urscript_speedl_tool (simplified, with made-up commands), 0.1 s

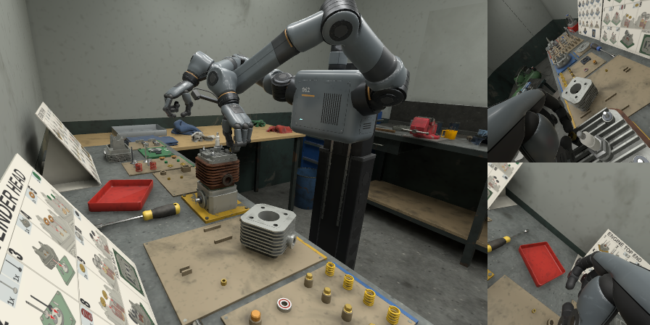R -237 142 988, 0 100 0, -83 0 -56, 9, tips 17 28 107, 26 64 109, 6 43 74, -13 40 67. L -21 198 753, 0 100 0, -59 0 81, 0, tips 14 -36 107, 25 -54 108, 6 -44 64, -13 -42 57. Base. Camera 379, 1 29 96, 100 -4 0

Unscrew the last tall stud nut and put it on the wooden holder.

right: speedl(in_tool([0.000, 0.000, 0.000, 0.00, 0.00, 0.00]), a=5)
right: rq_move(231)
right: set_thumb([0.000, 0.000, 0.000])
right: set_index([0.000, 0.000, 0.000])
right: set_middle([0.000, 0.000, 0.000])
right: set_ring([0.000, 0.000, 0.000])
left: speedl(in_tool([0.000, 0.000, 0.000, 0.00, 0.00, 0.00]), a=5)
left: rq_move(255)
left: set_thumb([-0.010, 0.003, -0.002])
left: set_index([0.000, 0.000, 0.000])
left: set_middle([0.000, 0.000, 0.000])
left: set_ring([0.000, 0.000, 0.000])
set_base([0.000, 0.000, 0.00])
